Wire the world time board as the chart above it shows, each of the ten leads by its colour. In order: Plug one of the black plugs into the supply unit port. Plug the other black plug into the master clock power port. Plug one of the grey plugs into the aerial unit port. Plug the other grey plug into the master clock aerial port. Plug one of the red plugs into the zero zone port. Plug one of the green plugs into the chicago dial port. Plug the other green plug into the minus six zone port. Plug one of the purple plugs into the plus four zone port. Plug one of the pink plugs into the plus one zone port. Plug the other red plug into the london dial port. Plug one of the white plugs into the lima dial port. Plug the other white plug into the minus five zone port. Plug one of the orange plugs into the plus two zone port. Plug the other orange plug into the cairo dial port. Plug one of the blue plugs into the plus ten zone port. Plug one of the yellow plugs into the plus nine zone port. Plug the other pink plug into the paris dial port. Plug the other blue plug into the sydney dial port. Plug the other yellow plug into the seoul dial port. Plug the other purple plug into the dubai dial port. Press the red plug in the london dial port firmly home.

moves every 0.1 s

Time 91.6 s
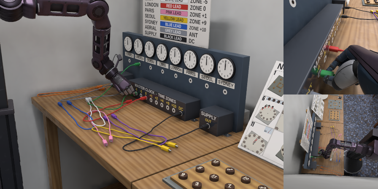C518 R492617613547578542549516414001t511530603i513549605m506538553r492536547l482535543e457521587

hold
hold
hold
R501499502t506516494i504481492
R499499498500500499500t502506498i501493498
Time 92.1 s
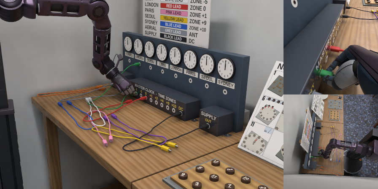C518 R493617613547578542549517415001t512530603i513549605m506538553r492536547l482535543e457521587

R499499498t500499500i500501500
R499496499500500500500t499498500i499504500
R495489495t500496500i500505500
R490480490t501491500i500509499m500498503r500498502l500500501
R484471488i500507500m500498504r500499502l501498505
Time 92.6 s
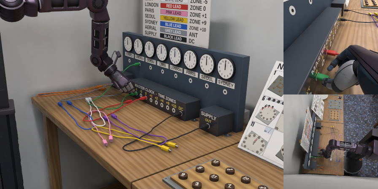C518 R490612611547578542549517415011t512523604i513557605m506537554r492535548l482535544e455514592

R480466487t501494501m500499507r500498505
R479466486499501500500l500499502
R481471486m500501505l500500501
R488482491r500500502l500500501
Rl501499502
